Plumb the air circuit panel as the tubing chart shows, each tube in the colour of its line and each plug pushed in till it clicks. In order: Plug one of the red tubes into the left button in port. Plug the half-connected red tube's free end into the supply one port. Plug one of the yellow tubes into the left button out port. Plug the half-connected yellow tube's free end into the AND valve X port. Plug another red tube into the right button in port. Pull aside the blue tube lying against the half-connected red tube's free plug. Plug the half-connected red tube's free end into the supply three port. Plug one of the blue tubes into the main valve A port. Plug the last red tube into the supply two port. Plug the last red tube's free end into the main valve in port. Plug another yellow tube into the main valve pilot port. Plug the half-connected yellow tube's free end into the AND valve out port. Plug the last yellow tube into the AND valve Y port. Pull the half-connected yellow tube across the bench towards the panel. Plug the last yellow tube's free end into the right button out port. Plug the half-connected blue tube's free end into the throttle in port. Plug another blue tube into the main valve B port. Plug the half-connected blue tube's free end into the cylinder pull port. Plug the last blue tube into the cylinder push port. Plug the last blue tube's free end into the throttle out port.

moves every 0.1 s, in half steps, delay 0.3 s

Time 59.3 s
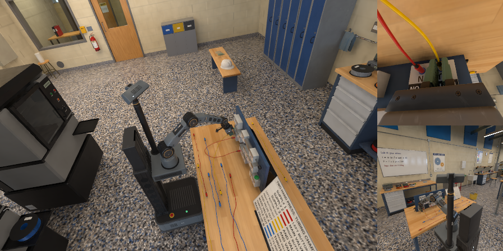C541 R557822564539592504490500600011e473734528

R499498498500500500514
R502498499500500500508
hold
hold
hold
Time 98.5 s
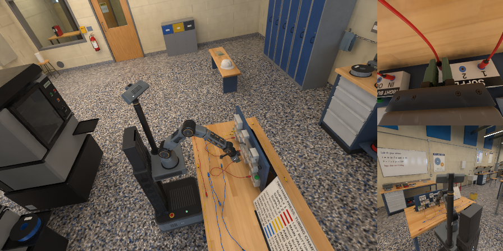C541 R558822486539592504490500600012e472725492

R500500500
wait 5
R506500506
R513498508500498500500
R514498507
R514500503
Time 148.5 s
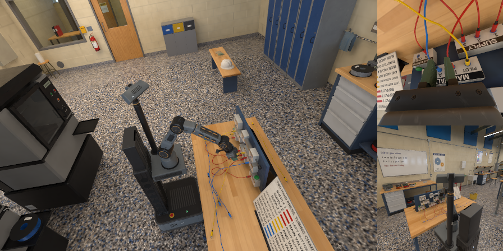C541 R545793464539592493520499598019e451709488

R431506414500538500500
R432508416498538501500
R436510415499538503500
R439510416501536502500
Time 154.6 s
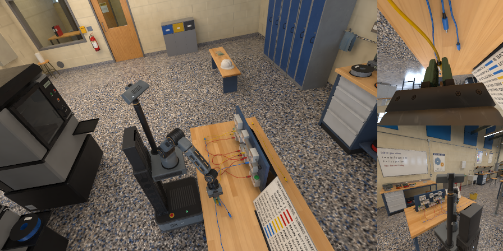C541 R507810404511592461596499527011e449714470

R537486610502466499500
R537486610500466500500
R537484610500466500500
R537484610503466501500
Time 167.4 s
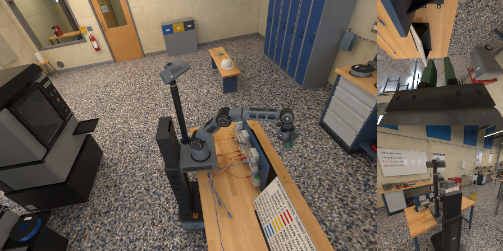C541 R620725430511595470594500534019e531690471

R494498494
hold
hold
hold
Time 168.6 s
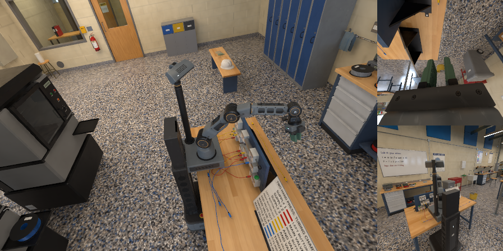C541 R632729442512594469593500537019e544690477

R503602522496518498500
R502604518497516499500
R502602513497514499500
R502602511497510499500
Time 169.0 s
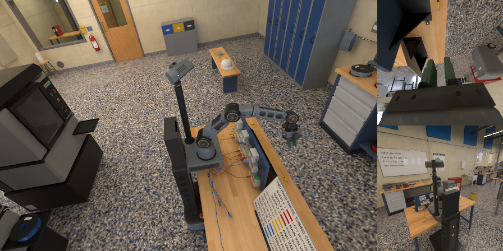C541 R633750447508593464597500523019e546691480

R502604511497508499500
R500604507
R501604504500504500500
R499604503500502500500
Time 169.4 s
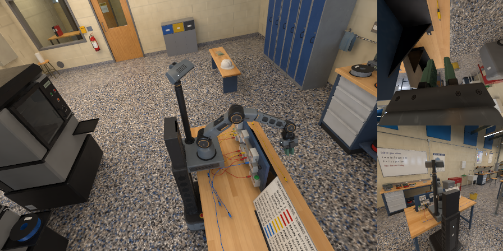C541 R633772450505592461599500513019e551696481

R500602500
R500592500
R500580500
R500558500
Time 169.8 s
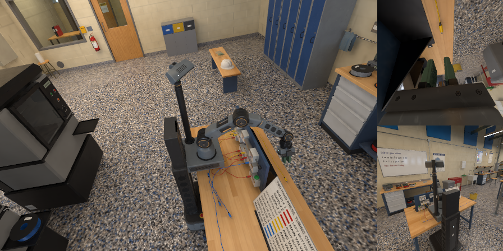C541 R633795451504592461599501511019e559704481

R500538500
R500518500
hold
hold
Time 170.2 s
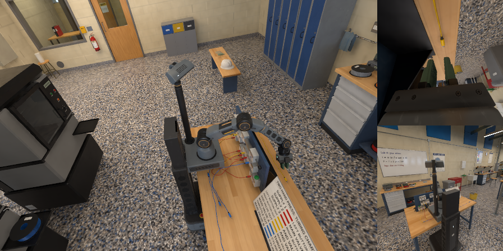C541 R633811451504592461599500511019e564713480

hold
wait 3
R504514485
R510528472
R513534465
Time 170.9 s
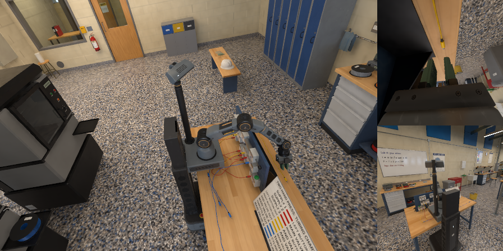C541 R633812451504592461599500511019e565714480

R511530466
R507524474
R505518482
R504508492
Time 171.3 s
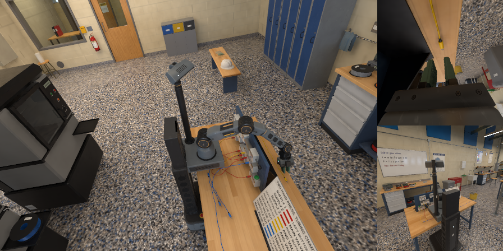C541 R635818445504592461599500511019e567721476

hold
hold
hold
R500500500
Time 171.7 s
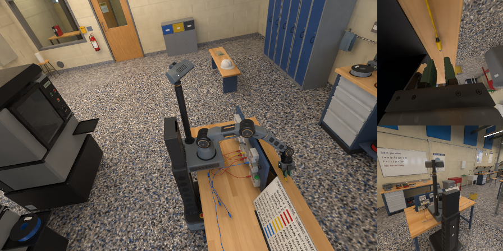C541 R636821442504592461599500511019e568723475

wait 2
R500528507
R499556513
R499562513
R500550507
R499534503
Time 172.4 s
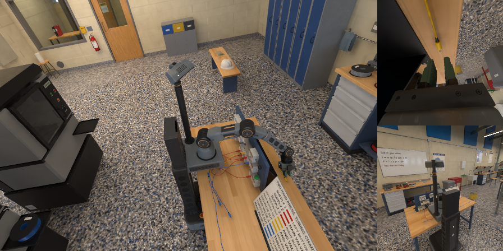C541 R636823442504592461599500511019e569725475

R500522500
R500510500
hold
hold
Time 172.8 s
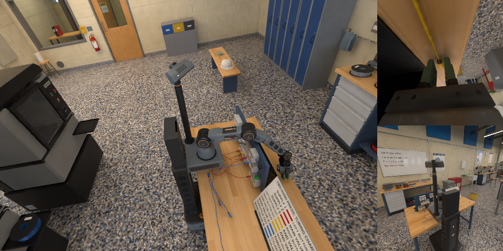C541 R636834444504592461599500511019e571733475

R500506500500502500480
R500504500
R500504500500500500500
hold
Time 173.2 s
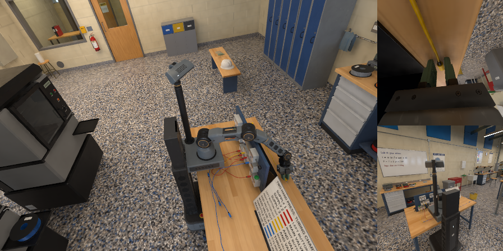C541 R636834444504592461599500511020e571733475

hold
hold
hold
hold
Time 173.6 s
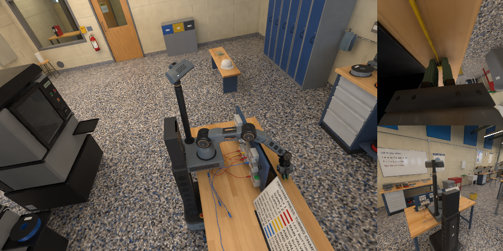C541 R636834444504592461599500510012e571733475

hold
R502474499
R502440499
R500408500499498498500
R498396501497496499500
R502390503496492501500
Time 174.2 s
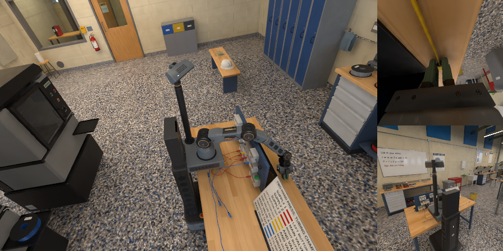C541 R637831444504592461599500511012e570728476

R505388504493488500500
R505388504489482498500
R506390506487478499500
R507392507484476498500
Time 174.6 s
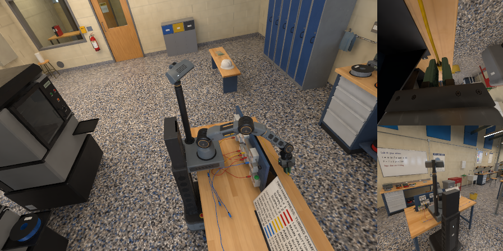C541 R637811444506591459599500514012e566716477

R507392507485476496500
R509390506485474496500
R510390508485474496500
R509390511486474493500
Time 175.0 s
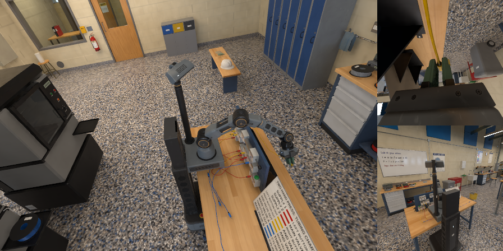C541 R638787446515587452596500529012e557702480

R508390509487474492500
R508390509487474492500
R510390508487474492500
R511390509486474490500
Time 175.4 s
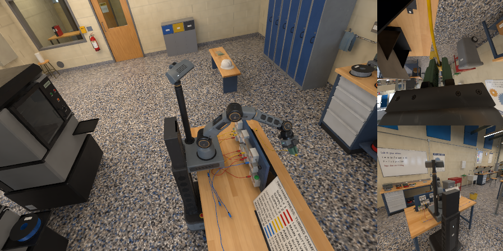C541 R640760448530579447587500550012e545689484

R509390511488474489500
R508390512488474489500
R508392519489474488500
R502412547489472488500
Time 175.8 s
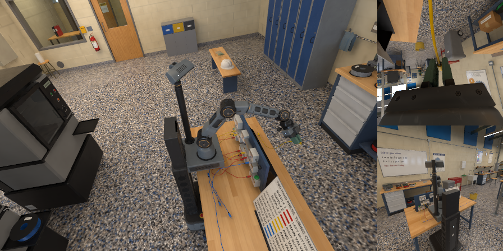C541 R642739449544573447577500564012e538684485

R498434576491472489500
R492452597492474488500
R491466605495476489500
R489472606495476489500
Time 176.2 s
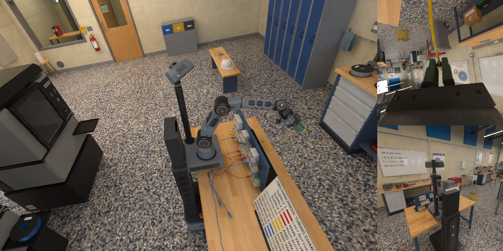C541 R643715457562563453560501580012e527678488

R489472606495476489500
R490472608496476491500
R488472609496476491500
R490472608495474489500
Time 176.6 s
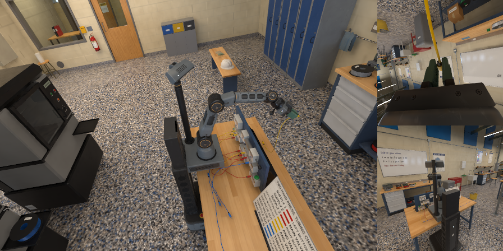C541 R642708477574556461546500589012e520676491

R488472609497474488500
R487474607498476489500
R487472607498476489500
R488470609499476488500
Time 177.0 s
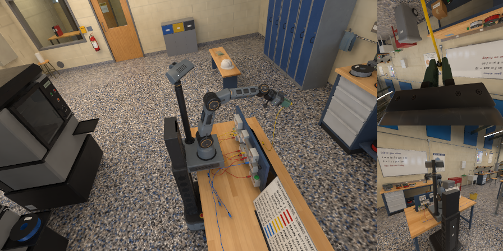C541 R639702501584548474529501596012e515674494

R488470609499474488500
R488472609499474488500
R489470606499476488500
R489462592501480490500
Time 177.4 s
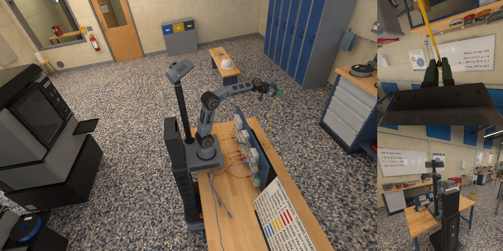C541 R636695527591540491509500600011e513674498

R491452573502482492500
R494442545501488494500
R496436522501494497500
R498436508
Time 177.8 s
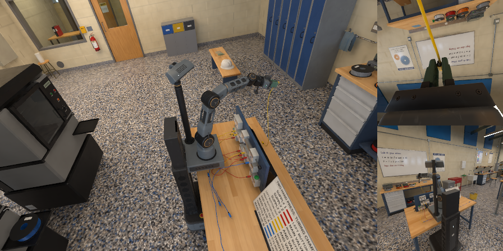C541 R634689547594533505495501600011e514675500

R501436502
R502446499
R502462499
R500480500
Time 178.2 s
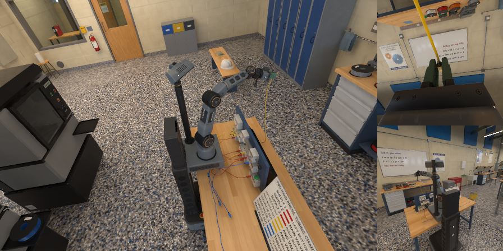C541 R633676554595531510489500599011e516676503

hold
hold
hold
R493472490499500496500
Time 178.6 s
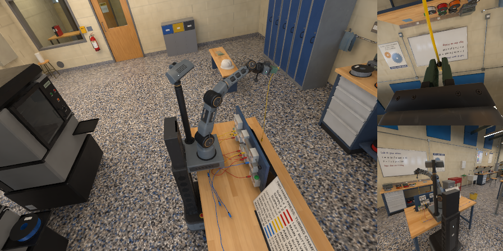C541 R633667554595531510489501599011e518676504

R484442479501500490500
R472420466503500486500
R467412457503500483500
R458412448501500480500
